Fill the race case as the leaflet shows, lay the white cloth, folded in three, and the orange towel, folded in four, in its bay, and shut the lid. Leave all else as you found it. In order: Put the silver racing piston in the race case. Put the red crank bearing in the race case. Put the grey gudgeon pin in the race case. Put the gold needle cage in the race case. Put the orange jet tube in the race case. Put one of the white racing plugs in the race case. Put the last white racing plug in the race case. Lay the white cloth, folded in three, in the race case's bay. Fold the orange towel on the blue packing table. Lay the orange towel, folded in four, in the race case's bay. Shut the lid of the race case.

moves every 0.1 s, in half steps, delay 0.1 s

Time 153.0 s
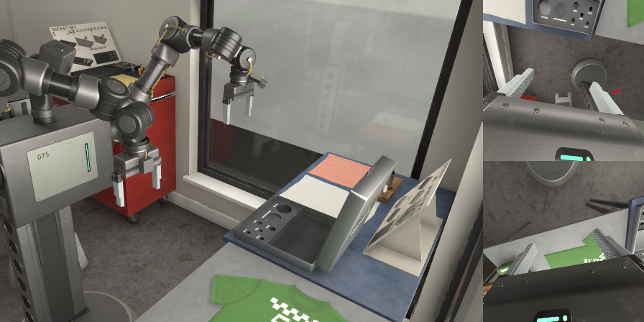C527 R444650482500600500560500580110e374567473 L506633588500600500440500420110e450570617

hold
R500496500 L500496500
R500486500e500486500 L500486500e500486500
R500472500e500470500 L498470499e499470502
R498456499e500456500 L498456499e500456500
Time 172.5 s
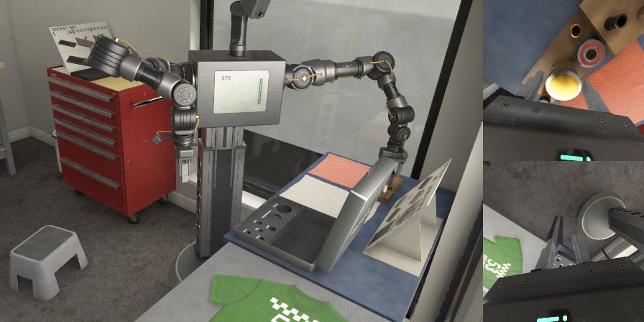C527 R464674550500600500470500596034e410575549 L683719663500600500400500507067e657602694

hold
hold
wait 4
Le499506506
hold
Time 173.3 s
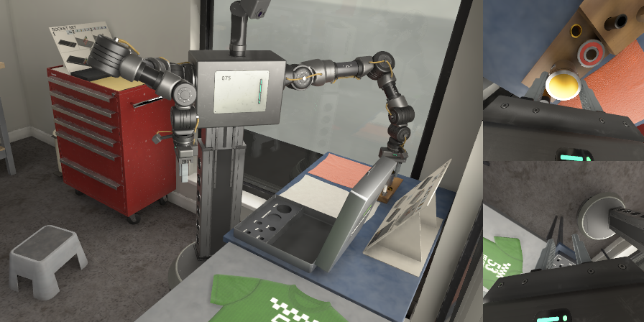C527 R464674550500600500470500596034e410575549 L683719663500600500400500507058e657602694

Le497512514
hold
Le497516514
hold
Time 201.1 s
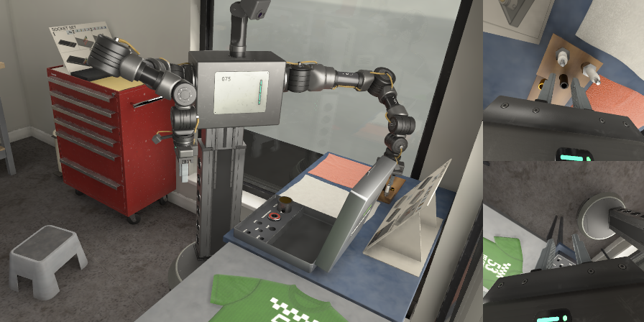C527 R464674550500600500470500596034e410575549 L671721638500600500405500532031e659618686

L499498502500500500478
hold
hold
hold
hold
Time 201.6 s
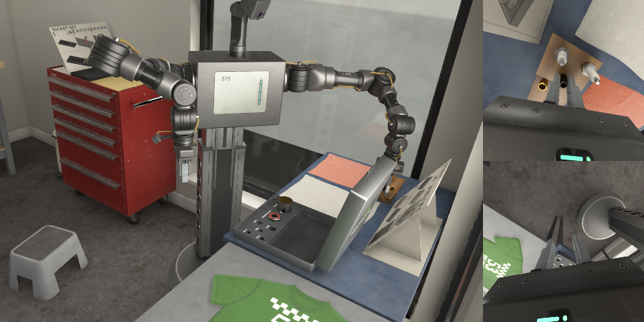C527 R464674550500600500470500596034e410575549 L671721638500600500405500532014e659618687

hold
L500482500
L500464500
L498450499
L498446499
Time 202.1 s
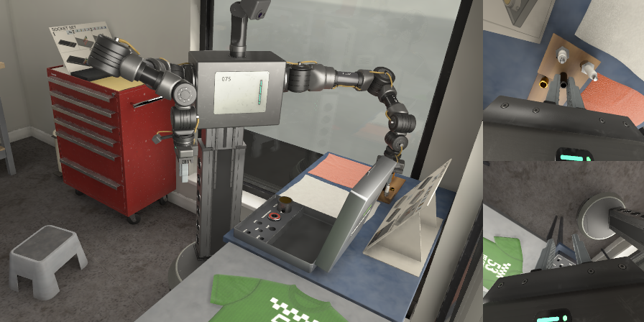C527 R464674550500600500470500596034e410575549 L671717638500600500405500532014e659617690

L498442499
L496442498500502500500
L487446491500504500500
L472454484501506498500
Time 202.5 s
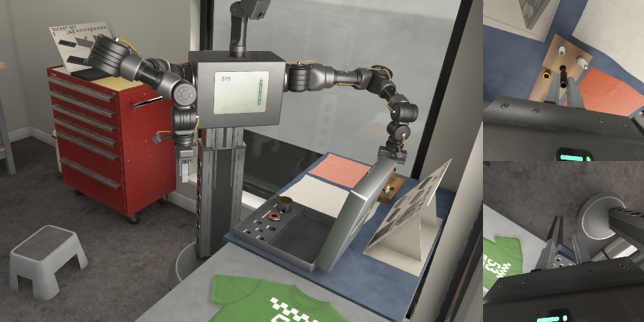C527 R464674550500600500470500596034e410575549 L670705637500600500406500533014e658616693

L449470467501512498500
L425486453500518500500
L408498442501522503500
L401504438501522503500e514488429
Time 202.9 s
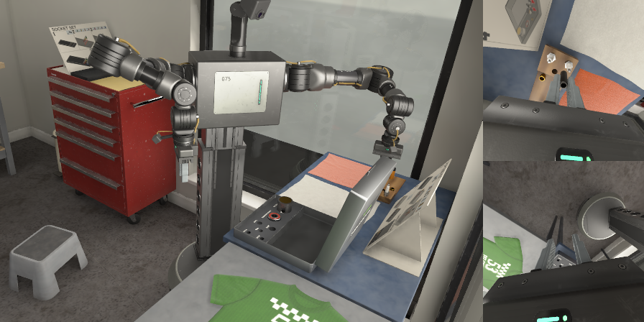C527 R464674550500600500470500596034e410575549 L659700630501600500409501542014e659615686

Re500498500 L399506438500524500500e513484412
L399506438500524500500e508484401
L399506438500524500500e505488393
L399506438499522502500e495488385
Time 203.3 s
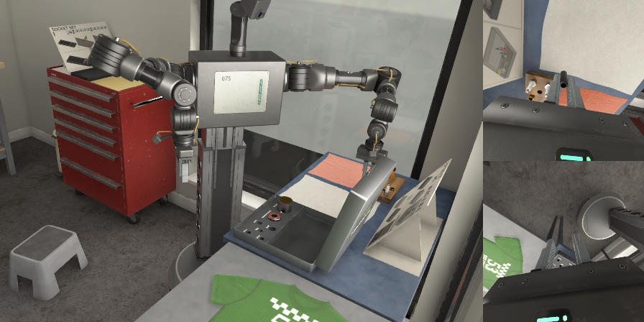C527 R464674550500600500470500596034e410575549 L639701618501600500417501556014e661612666

L398506437499524502500
L399506438499524502500
L398506437500524500500
L398506437500524500500
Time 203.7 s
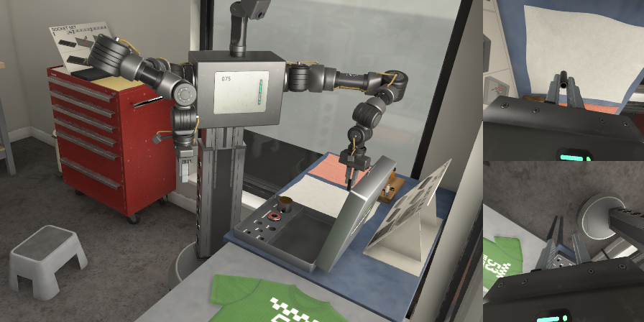C527 R464674550500600500470500596034e410575549 L618703605500600500428500569014e657611640

L398506437499524502500
L398508439499522502500e437488376
L401506438500522500500e426480377
L399504438500524500500e418486384
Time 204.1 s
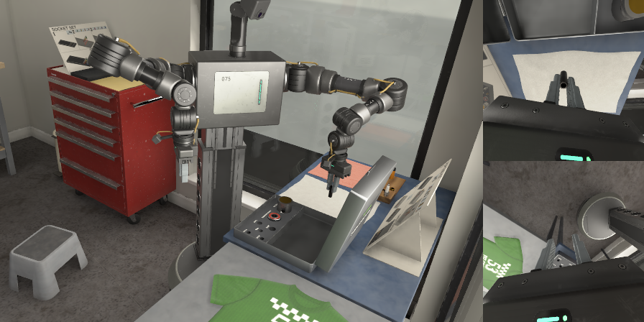C527 R464674550500600500470500596034e410575549 L597704592500600500440500580014e644610613

L401506438500524500500e417500399
L399506438500524500500e415502407
L401506438499522502500e409502418
L401506438499522502500
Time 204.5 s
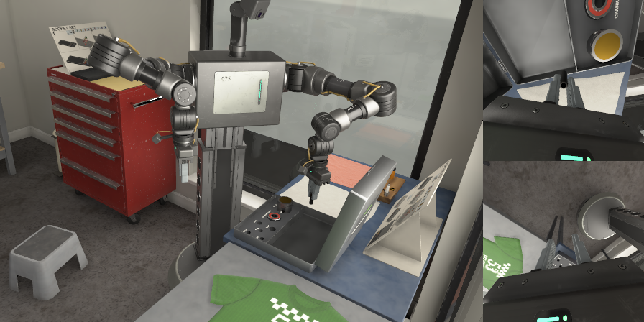C527 R464674550500600500470500596034e411574549 L577705579500600500454500589014e626610594

L400508440500524500500
L399504438500524500500
L398506439500524500500
L401506438497522501500
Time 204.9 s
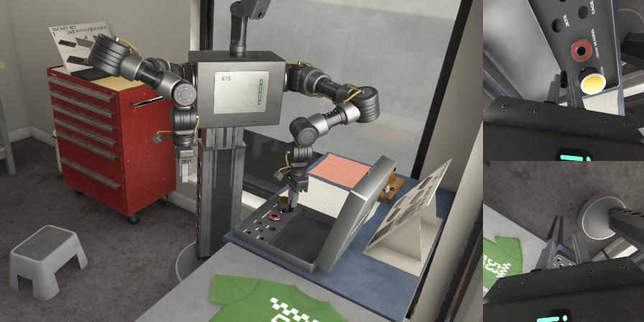C527 R464674550500600500470500596034e410575549 L556707567500600501470499595014e606612581

L405506440497522501500e400502463
L408506442499522502500
L423508452500518500500
L441512466498514499500
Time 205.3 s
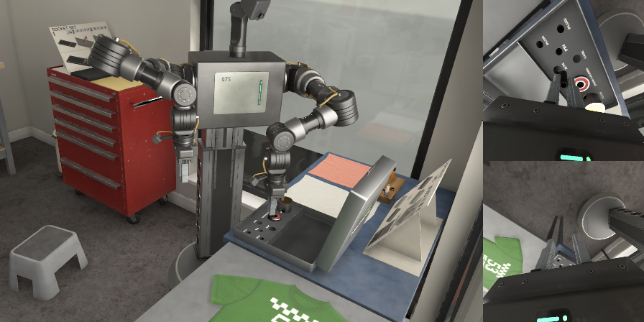C527 R464674550500600500470500596034e410575549 L537708555500600501485499599014e586613575

L469522482
L488530492
L501524498
L502512501
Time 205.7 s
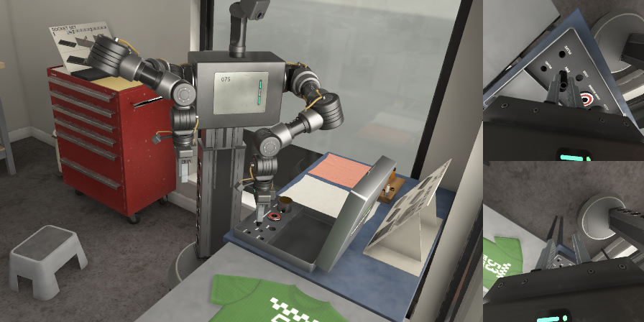C527 R464674550500600500470500596034e410575549 L531713551501600500489500599014e580617574

L502506501
L499504502
L500502500
hold
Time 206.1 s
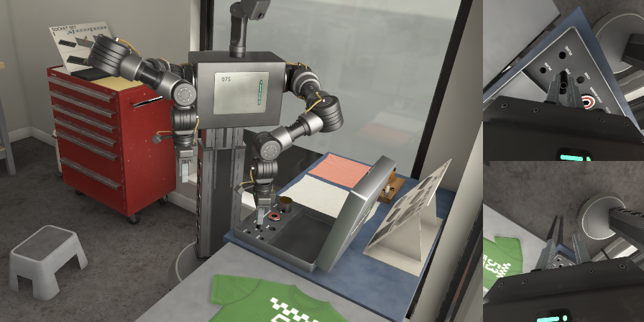C527 R464674550500600500470500596034e410575549 L531714551500600500489500599014e580617574

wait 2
L502500501
L504500500
L509502500
L511502501
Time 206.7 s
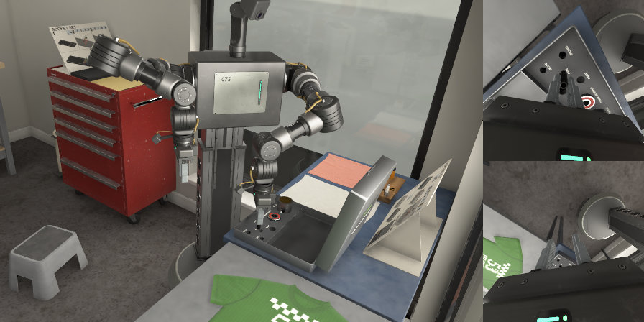C527 R464674550500600500470500596034e410575549 L532715551500600500489500599014e581617574

L511502501
L506504501
L504508500
L502510501
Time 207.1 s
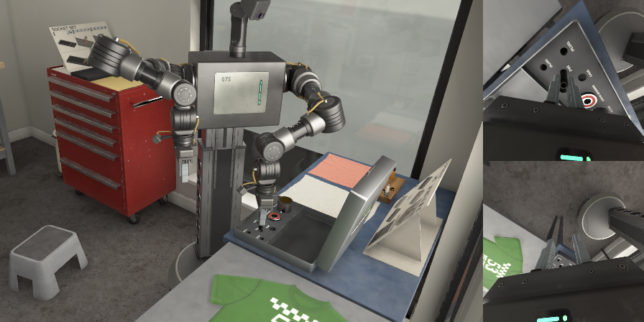C527 R464674550500600500470500596034e410575549 L534716551500600500489500599014e582618574

L500510500
L500510500
L500510500
L500512500
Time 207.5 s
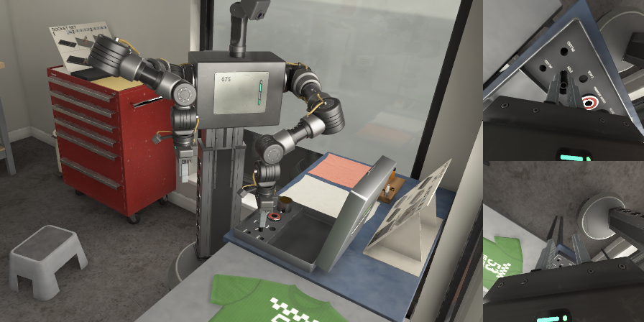C527 R464674550500600500470500596034e410575549 L534718551500600500489500599014e582620574

L500512500
L500510500
L500510500
L500510500
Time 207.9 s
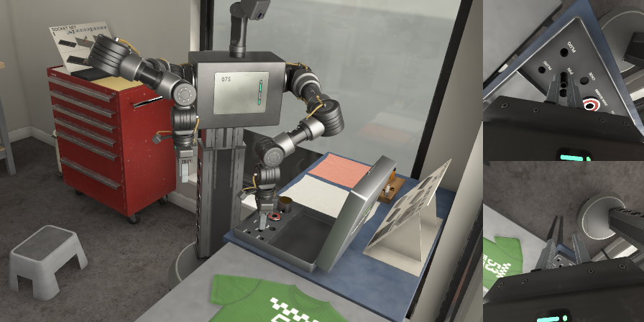C527 R464674550500600500470500596034e410575549 L534720551500600500489500599014e581622574

L499510502
L499510502
L500510500
L500500500
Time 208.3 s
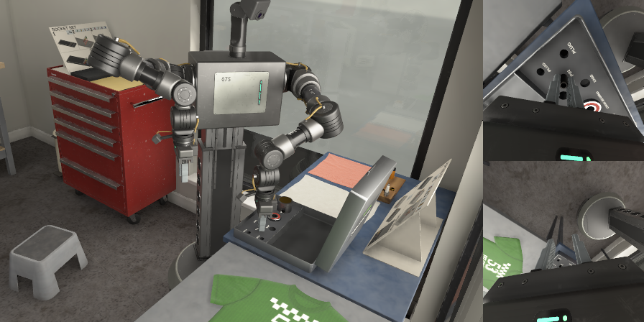C527 R464674550500600500470500596034e410575549 L534722551500600500489500599014e581623574

hold
hold
hold
hold
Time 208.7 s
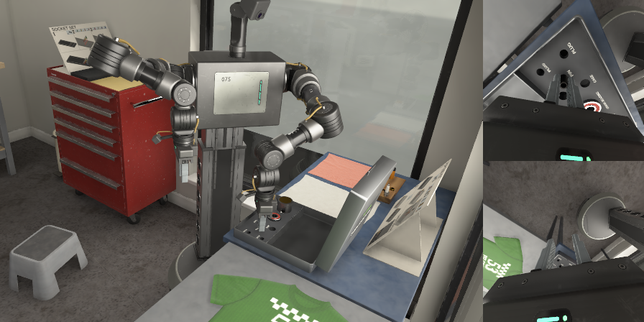C527 R464674550500600500470500596034e410575549 L534722551500600500489500599014e581623574

hold
L502500501500500500511
hold
hold
hold
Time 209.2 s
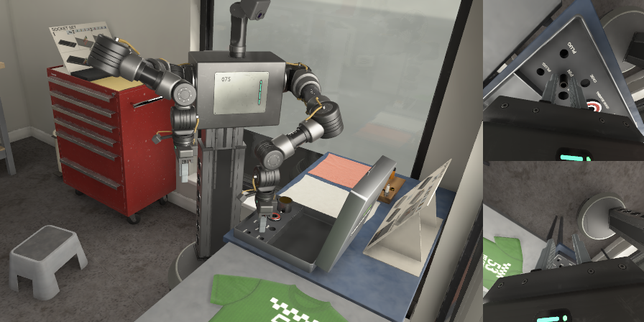C527 R464674550500600500470500596034e410575549 L534722551500600500489500599025e581623574

hold
L500486500
L500468500500500500510
L507450504
L519440512500498500500
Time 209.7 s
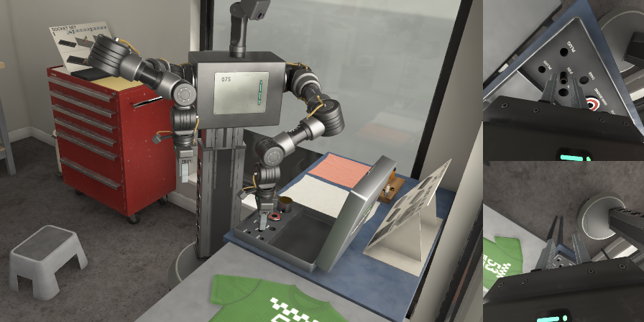C527 R464674550500600500470500596034e410575549 L534716551500600500489501599034e583619574

L545450527502492501500
L570468543502488501500
L589486554500486500500e595484530
L600492560500484500500e604488537
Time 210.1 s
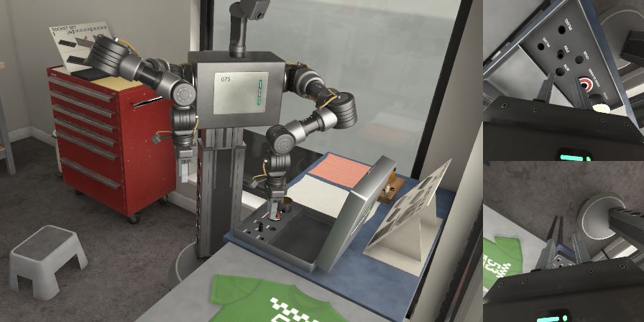C527 R464674550501600500470500596034e410575549 L547709559500600500482501598035e598614578

L601496562502482501500e604494546
L601498562502482501500e603494553
L601498562500484500500
L601498562501484498500
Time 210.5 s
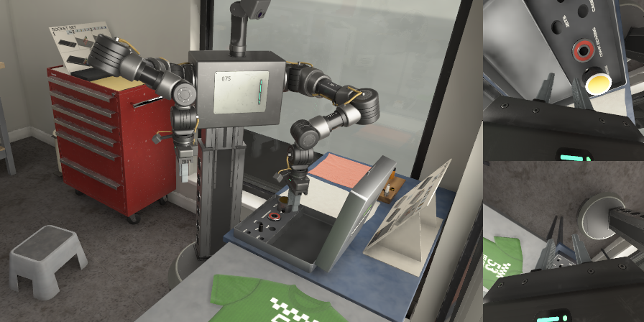C527 R464674550501600500470500596034e410574549 L567708571500600499470500595035e619612589

L601498562501482498500
L601496562500482500500
L601496562500484500500
L602496563500484500500e582492600
